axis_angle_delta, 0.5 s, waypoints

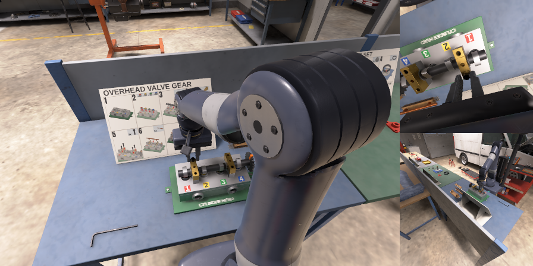R 411 82 143, -1 0 -100, 4 100 0, 19. Base. Head -11 46. Camera 20 138 666, 68 -14 -72, -20 -98 0

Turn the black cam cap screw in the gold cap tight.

position: 0.0 0.0 0.0; rotation: 0.00 0.00 -1.00 18.5; gripper: 0.0
base: 0.0 0.0 0.0
